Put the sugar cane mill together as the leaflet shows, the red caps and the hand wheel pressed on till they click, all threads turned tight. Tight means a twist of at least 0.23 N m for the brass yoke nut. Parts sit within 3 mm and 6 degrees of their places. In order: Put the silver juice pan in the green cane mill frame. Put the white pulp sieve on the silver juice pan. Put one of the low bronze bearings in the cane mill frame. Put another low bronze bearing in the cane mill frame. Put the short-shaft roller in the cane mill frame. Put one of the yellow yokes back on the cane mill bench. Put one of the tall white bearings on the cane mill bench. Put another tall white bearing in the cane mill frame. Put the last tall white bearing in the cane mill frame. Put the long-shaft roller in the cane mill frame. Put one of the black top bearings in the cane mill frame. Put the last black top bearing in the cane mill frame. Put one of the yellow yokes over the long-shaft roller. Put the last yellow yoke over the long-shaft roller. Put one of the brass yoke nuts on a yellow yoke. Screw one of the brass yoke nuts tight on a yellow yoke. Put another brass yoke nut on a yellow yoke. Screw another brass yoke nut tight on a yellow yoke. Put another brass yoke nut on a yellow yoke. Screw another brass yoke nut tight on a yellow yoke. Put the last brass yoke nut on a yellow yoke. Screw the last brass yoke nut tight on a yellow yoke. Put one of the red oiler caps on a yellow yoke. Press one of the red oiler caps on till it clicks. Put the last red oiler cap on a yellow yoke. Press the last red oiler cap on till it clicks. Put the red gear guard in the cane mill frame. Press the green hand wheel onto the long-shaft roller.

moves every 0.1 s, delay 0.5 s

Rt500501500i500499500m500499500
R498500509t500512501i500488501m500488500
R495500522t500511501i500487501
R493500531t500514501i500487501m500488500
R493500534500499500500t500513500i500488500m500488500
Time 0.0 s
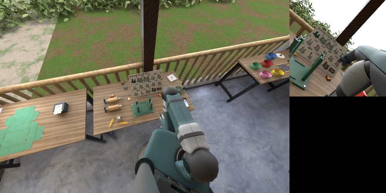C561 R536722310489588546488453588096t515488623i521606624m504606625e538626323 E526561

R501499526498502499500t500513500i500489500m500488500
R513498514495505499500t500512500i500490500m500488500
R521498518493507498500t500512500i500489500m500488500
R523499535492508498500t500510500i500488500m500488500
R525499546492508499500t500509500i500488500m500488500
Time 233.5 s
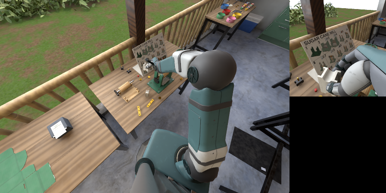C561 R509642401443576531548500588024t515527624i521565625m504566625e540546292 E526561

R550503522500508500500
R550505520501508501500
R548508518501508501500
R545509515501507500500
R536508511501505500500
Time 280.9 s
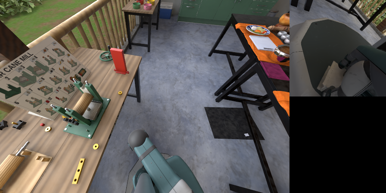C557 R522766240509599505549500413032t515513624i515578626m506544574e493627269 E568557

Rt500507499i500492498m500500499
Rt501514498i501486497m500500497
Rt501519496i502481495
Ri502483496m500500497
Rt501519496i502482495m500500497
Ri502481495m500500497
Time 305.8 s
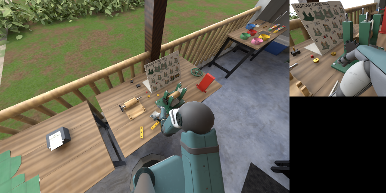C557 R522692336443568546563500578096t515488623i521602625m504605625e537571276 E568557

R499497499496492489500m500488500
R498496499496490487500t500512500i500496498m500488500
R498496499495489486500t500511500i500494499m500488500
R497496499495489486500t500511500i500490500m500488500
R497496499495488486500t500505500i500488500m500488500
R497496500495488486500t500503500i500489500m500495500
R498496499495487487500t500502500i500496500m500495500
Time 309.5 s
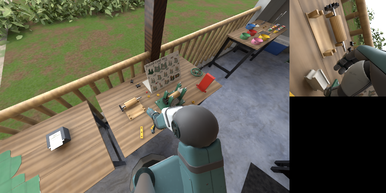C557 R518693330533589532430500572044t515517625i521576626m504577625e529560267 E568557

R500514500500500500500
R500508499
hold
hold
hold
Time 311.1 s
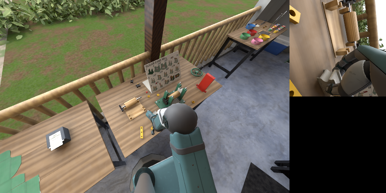C557 R518707333535585538426500568027t515525625i521567626m504568625e527575276 E568557

Rt502523494i500485496m500495498
R500498500t502521494m500494498
R500489500
R500480500
R500476500
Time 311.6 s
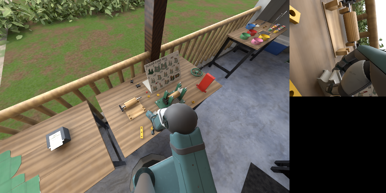C557 R518707333535585538426500568025t515525625i521565626m504565625e527575276 E568557

R500479499
R500487500
hold
hold
hold
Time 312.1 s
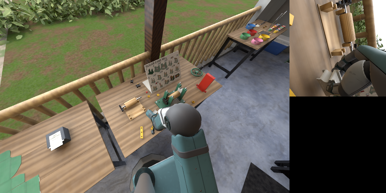C557 R518702333535585538426500568023t515527625i522565626m504566625e528571274 E568557

R502491500500502501500
R504482501500504504500
R507481502501508507500
R510485502501512510500
R512486502500514512500
R513486502500515513500
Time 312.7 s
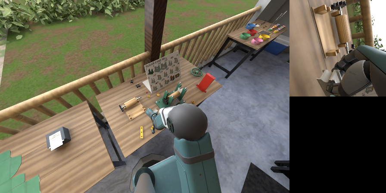C557 R518697333535585538426500568023t515527625i522565626m504566625e528566271 E568557

R512486502501515513500t503520494
R513487502501514513500
R513486502501514513500
R513486502501514513500
R513486501502514513500
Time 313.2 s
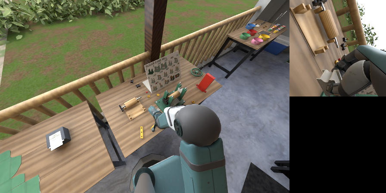C557 R521689333529590533439490579023t515527625i522565626m504566625e532560267 E568557

R513487501502514513500
R513487501502514513500
R513487501502513513500
R513487501502513514500
R513487500502513514500
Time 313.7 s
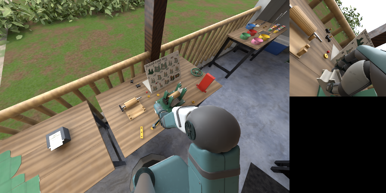C557 R527682335514595529467477591023t515527625i522565626m504565625e537555264 E568557

R513488500502513514500
R514487500503513514500
R514487500503512514500
R513488499503512514500
R513487499503512514500
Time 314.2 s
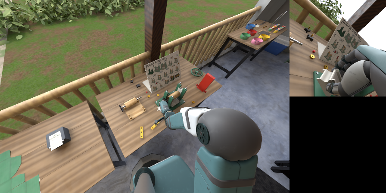C557 R533675335496595531498469595023t515527625i522565626m504565625e541552260 E568557

R513487499503512514500
R513488499503512514500
R513488499504511514500
R513488499504511514500
R513488499504511515500
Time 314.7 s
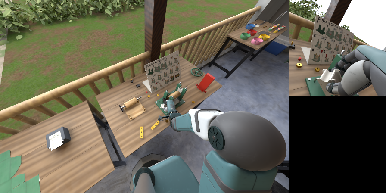C557 R539668335480590539529468590023t515527625i522565626m504565625e544549257 E568557

R512488499504511515500t504520494i498485495
R512488498504511514500
R513488498505510514500
R512488498505510514500
R512489498504510514500
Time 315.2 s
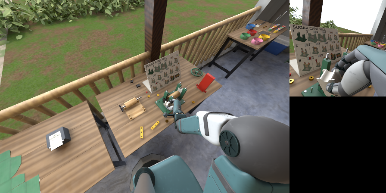C557 R545661335466580550555474579023t515527625i522565626m504565625e548546254 E568557

R511489498504509514500
R508491499504507511500
R506494499503505507500
hold
R502499499500501501500t501520494
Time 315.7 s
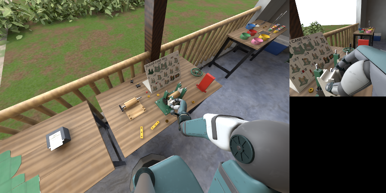C557 R551654335457564563575486565023t517527625i520565626m504565625e550544251 E568557

hold
R500500500
R499500502
R499497509501499499500
R499493518
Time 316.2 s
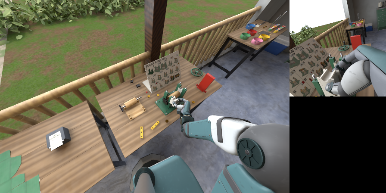C557 R555650335455553572583496555023t517527625i520565626m504565625e551543249 E568557

R499492528502499499500
R498493536503498499500
R498499539503498499500
R498505536503498499500
R498508527
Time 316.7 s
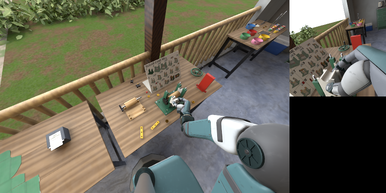C557 R555649337455553572583496556023t516527625i520565626m504565625e551543250 E568557

R499506518501499499500
R500503508
R501501502501500500500
hold
hold
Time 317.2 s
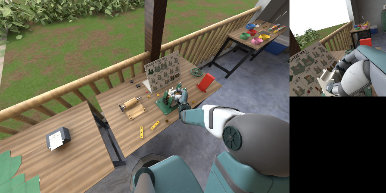C557 R554647353453551572581492558023t516527625i520565626m504565625e551549257 E568557

R500508499501501502500
R501517498502502504500
R501521499502502504500
R501518500
R500513499500500500500t501520494i500486495
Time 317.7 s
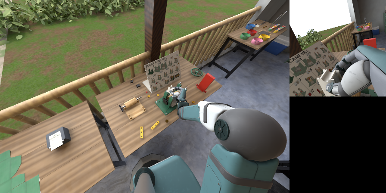C557 R553650360453550573581491558023t516527625i520565626m504565625e551552261 E568557

R500509499
R499508500
R499508501
R499505501
hold
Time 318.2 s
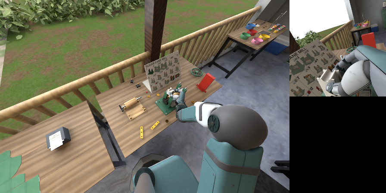C557 R553657359452546575582493557023t516527625i520565626m504565625e552558266 E568557

hold
R500510500
R500520500
R500525500
R500526500
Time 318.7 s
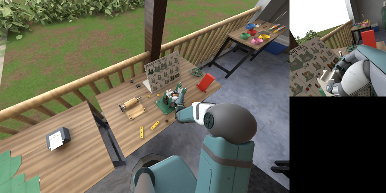C557 R553662360452546575582493557023t515526625i521565625m504565625e552561269 E568557

R500526500
R500524500
R499518500
R500511500
R500505499
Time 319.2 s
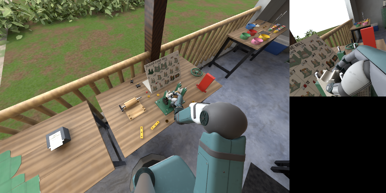C557 R553667360452547574582493557023t515526625i521565625m504565625e552566273 E568557

hold
hold
Rt500510498i500493498m500497499
Rt499500500i500499500m500499500
Rt500498500i500502500m500502500
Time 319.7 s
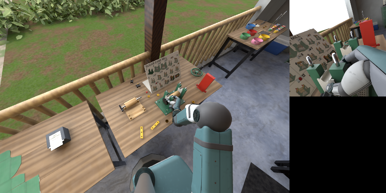C557 R553679360452546575582493557023t515526625i521565625m504565625e553576278 E568557

Rt500496500i500504500m500504500
Rt500491500i500511500m500511500
Rt500491499i500510499m500510500
Rt500495499i500506499m500507500
Rt500499500m500502500
hold
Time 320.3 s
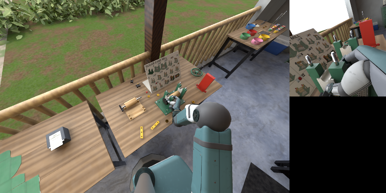C557 R553680360452546575582493557026t515525625i521567626m504566625e553576278 E568557

hold
R502497496i500500501
R507492488500502500500
R512484480500503500500
R514476474499503500500
R509478469495502498500
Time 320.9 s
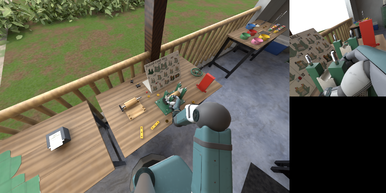C557 R553680360452546575582493557044t515517624i521576625m504576625e553576278 E568557

R499488464489498496500
R490498465486496494500
R486502469484494494500
R486504475484493494500
R487503481484492494500
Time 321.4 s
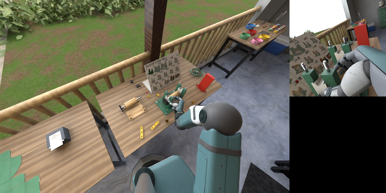C557 R558674352455547576584493554044t515517625i521577626m504576625e555568273 E568557

R488502487484492494500
R488501493484492495500
R488500498484491495500
R489499502485491495500
R490499505485490495500
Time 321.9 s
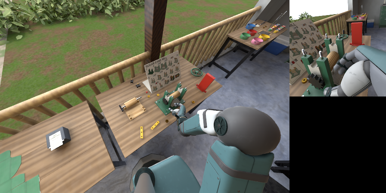C557 R554672334456568559579499561044t515517625i521576626m504576625e553554262 E568557

R489499506485490496500
R489499506485490496500
R489499506485490496500
R489499506485489496500
R489499506486489497500
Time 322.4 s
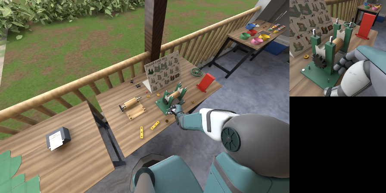C557 R548674330456585529569511571044t515517625i521576626m504576625e549547255 E568557

R489500505486489497500
R489500505486489497500
R489500506485489498500
R489501506485489498500
R489501505486489498500
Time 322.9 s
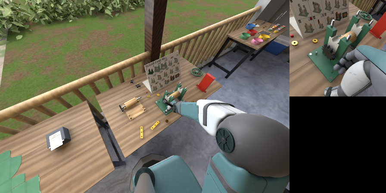C557 R542673332461592496556527578044t515517625i521576626m504576625e547548256 E568557

R489500504487489499500
R490500503489490499500
R493501502492493500500
R496501501495496500500
hold
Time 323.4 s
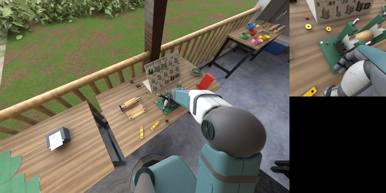C557 R537673334469588464541547578044t515517625i521576626m504576625e544554263 E568557

hold
R500500500500500500500
hold
hold
B502500502
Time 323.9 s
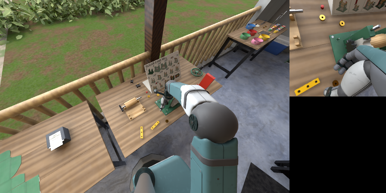C557 R533674334477580445530560574044t515517625i521576626m504576625e542561269 E568557

B507500509
B515500520
R500500500 B524501531
B531501541
B538502548
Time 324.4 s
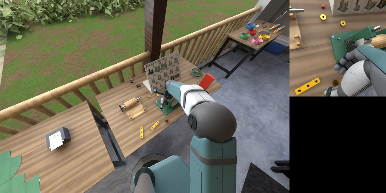C557 R533674335477580444530560574044t515517625i521576626m504576625e542562270 E568557

R500500500 B544502556
B550503563
B555503570
B558504574
R500500500 B561504578
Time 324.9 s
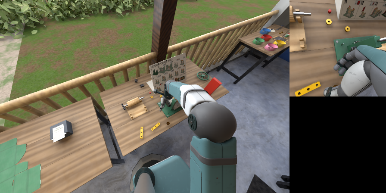C557 R533673335477580444530560574044t515517625i521576626m504576625e541562269 E568557

R499500500500499500500 B563505580
B563505580
B562505579
B560505576
B558504573
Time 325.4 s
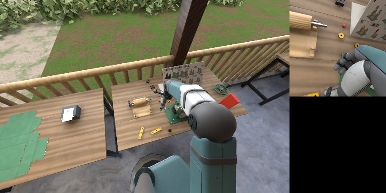C557 R532673335477580444530560574044t515517625i521576626m504576625e541562268 E568557

B555504568
B550504563
B544503556
B537502546
B531502538
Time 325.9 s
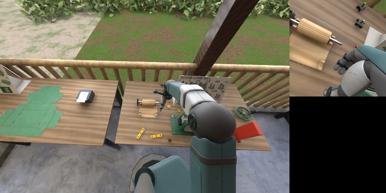C557 R532673335478580444529560574044t515517625i521576626m504576625e540562268 E568557

R501499500 B524502529
R501500500500501500500 B516501518
B507501508
hold
R499499499
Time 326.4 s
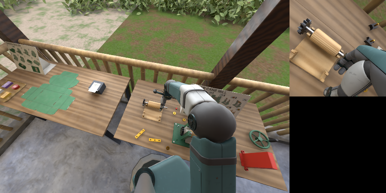C557 R532674334478580444529560574044t515517625i521576626m504576625e541562269 E568557

hold
hold
hold
hold
hold
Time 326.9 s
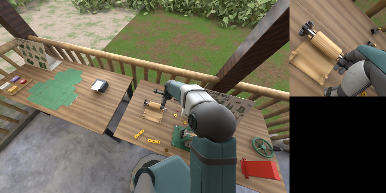C557 R533674335477580444530560574044t515517625i521576626m504576625e542562270 E568557

hold
R500501511t500492500i500508500m500508500 B500500500
R499503523t500485500i500515500m500515500
R498505537m500514500
R498506545
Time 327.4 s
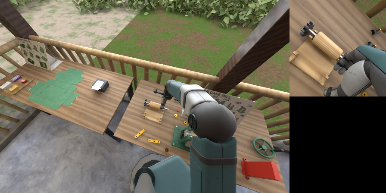C557 R533673335477580444530560574044t515517625i521576626m504576625e542562270 E568557

R498506547
R498505544
R499504535
R499503524
R500501512
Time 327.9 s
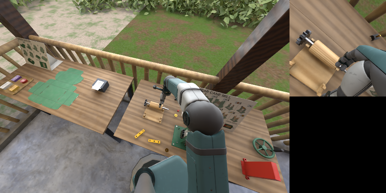C557 R532675346477580444530560574071t515504625i521590626m504590625e541569275 E568557

hold
R500499500
hold
R499501500
R495509499500499500500
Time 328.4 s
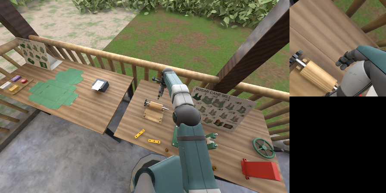C557 R531677365477580444530561574074t515502625i521591626m504591625e541594285 E568557

R491518497500498500500
R488526495500498500500
R488529494500498500500
R491527493500498500500
R494523494
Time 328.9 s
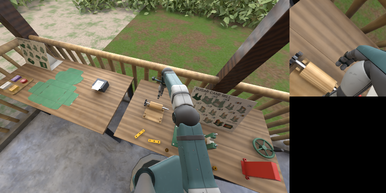C557 R531678365477580444530560574074t515502625i521591626m504591625e541596285 E568557

R496521494
R497521493500499500500
R498521493
R498520494
R498519494
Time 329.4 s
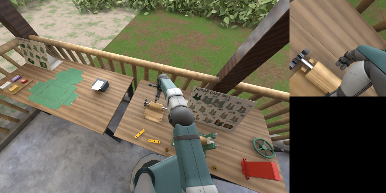C557 R526691362480580443527561575074t515502625i521591626m504591625e538600286 E568557

R499516494
R499509497
hold
hold
hold
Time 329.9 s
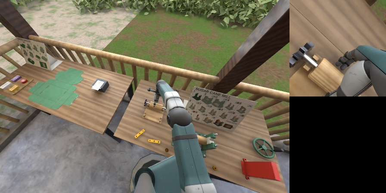C557 R524703359480580443526561575074t515502625i521591626m504591625e537604287 E568557

Rt500503500i500497500m500495500
hold
Rt500503500m500495500
Rt500503500i500497500m500495500
Rt500503500i500497500m500495500
Rt500503500i500497500m500495500
Rt500503500i500497500m500495500
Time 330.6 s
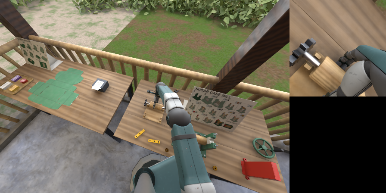C557 R524706358480580443527560575073t515502625i521591626m504591625e537605287 E568557

Rt500504500i500496500m500495500
Rm500495500
Rt500504500i500496500m501500500
Rt500504500i500496500m500501500
Rt500504500i500496500
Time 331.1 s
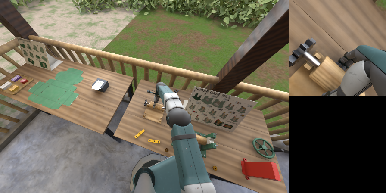C557 R524706358480580443527561575062t515507625i521586626m504582625e537605287 E568557

Rt500499500i500495500
Rt500507499i500495499m500497499
Rt501525495i500484497m500491498
Rt503542488i499474493m500485496
Rt504545485i499471492m500484496
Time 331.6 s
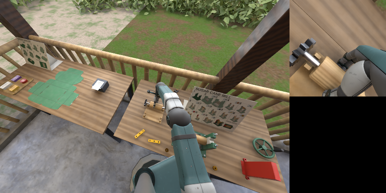C557 R524706358480580443527561575053t515512625i521580626m504580626e537605287 E568557

R501499500t504546484i499468491m500482496
R501496500
R501490500m501482495
R501484501
R500482501
R500485500
R500490501
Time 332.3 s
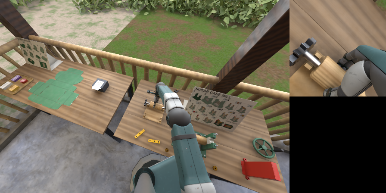C557 R524706358480580443526561575048t515515624i520578625m504578625e537605287 E568557

hold
hold
hold
R502486499
R504473497
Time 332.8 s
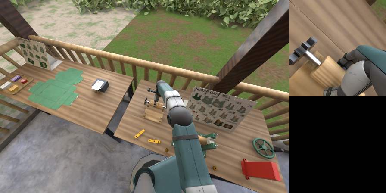C557 R524700358480580443527560575048t515516624i521578625m504579626e537600286 E568557

R512461494
R519456490
R524453488
R526452487
R526452486
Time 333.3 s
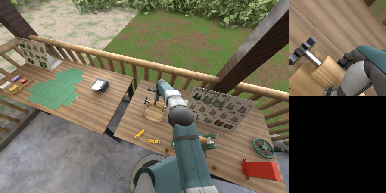C558 R524697357480580443527561575048t515516624i521578625m504579626e537599285 E568557

R526452484
R527454482
R529457480
R533463476
R536470472
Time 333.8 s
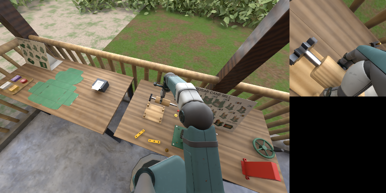C557 R535674352480580443527560575048t515516624i521578625m504579626e542578279 E568557

R538479468
R539488464
R538494462
R536497460
R533498458500500500500
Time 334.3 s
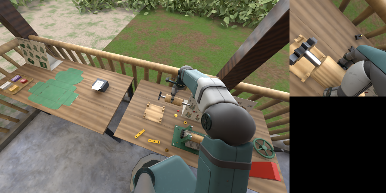C557 R551653341480580443527560575048t515516624i521578625m504579626e549560268 E568557

R531498456
R529497455
R527497454
R524498452
R520500452
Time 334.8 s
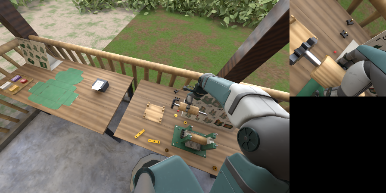C557 R571650320480580443527560575048t515516624i521578625m504579626e557547254 E568557

R516508455
R512516463
R506520479
R502519494
R500512500
